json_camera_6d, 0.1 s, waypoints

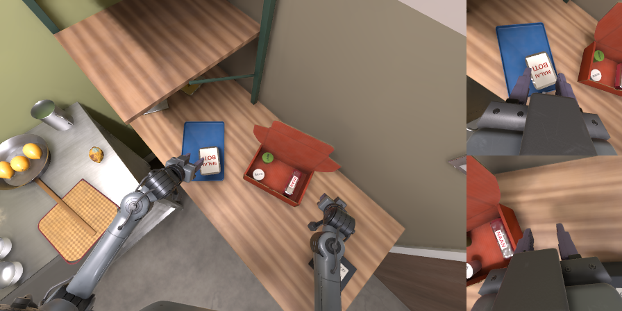R 383 184 786, 33 -7 94, 73 65 -20, 45. L -149 15 757, 29 -33 90, 93 32 -18, 48. Base. Camera 929, 0 -36 -93
{"right": {"position": [0.383, 0.184, 0.786], "rotation": [0.594, -0.759, -0.265, 0.735, 0.647, -0.205], "gripper": 0.045}, "left": {"position": [-0.149, 0.015, 0.757], "rotation": [0.230, -0.885, -0.404, 0.929, 0.324, -0.180], "gripper": 0.048}, "base": [0.000, 0.000, 0.000]}

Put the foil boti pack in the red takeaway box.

{"right": {"position": [0.358, 0.170, 0.791], "rotation": [0.576, -0.779, -0.247, 0.767, 0.619, -0.166], "gripper": 0.036}, "left": {"position": [-0.150, 0.014, 0.762], "rotation": [0.203, -0.897, -0.392, 0.935, 0.297, -0.195], "gripper": 0.034}, "base": [0.000, 0.000, 0.000]}
